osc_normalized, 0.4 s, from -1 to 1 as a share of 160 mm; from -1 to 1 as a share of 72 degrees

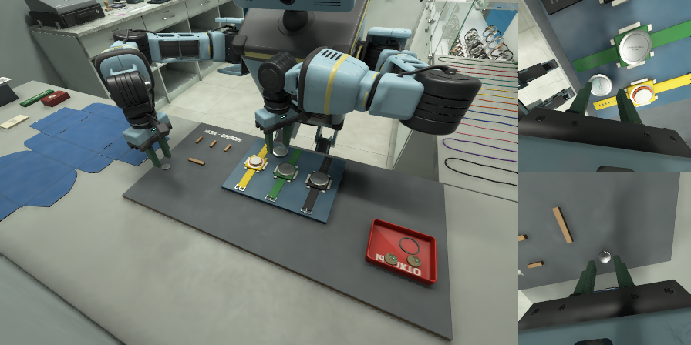R 551 -234 49, 0 1 -100, 100 0 0, 32. L 379 52 58, 0 0 -100, 86 -52 0, 45. Base. Camera 869 262 493, -61 -35 -71, -45 89 -5

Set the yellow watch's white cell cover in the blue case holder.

[0.000, 0.000, 0.000, 0.000, 0.000, 0.000, 0.41, 0.325, -0.193, 0.051, 0.000, 0.000, 0.000, 0.37, 0.000, 0.000, 0.000]
